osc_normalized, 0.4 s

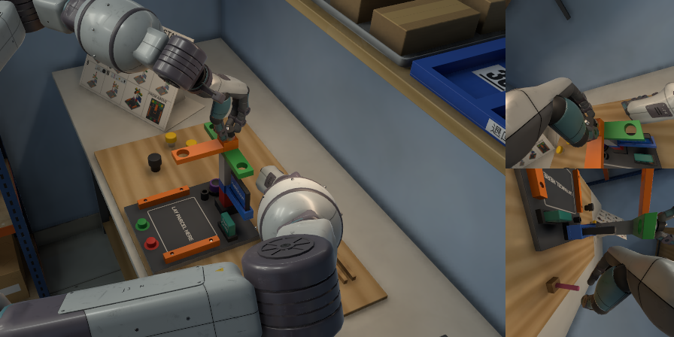R 827 148 128, 72 25 -65, -32 95 1, 13, tips 22 34 154, 23 81 154, 8 54 93. L 700 245 292, 4 2 -100, -91 -42 -4, 21, tips 23 -33 153, 29 -75 154, 5 -75 155. Base. Camera 268 -699 1057, 35 67 -65, 90 -44 3

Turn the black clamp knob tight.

[0.000, 0.000, 0.000, 0.000, 0.000, 0.000, 0.78, 0.000, 0.000, 0.000, 0.000, 0.000, 0.000, 0.000, 0.000, 0.000, -0.005, -0.004, 0.002, -0.005, 0.000, -0.435, 0.91, 0.002, -0.058, -0.028, 0.004, 0.039, -0.021, 0.002, 0.018, -0.011, 0.000, 0.000, 0.000]
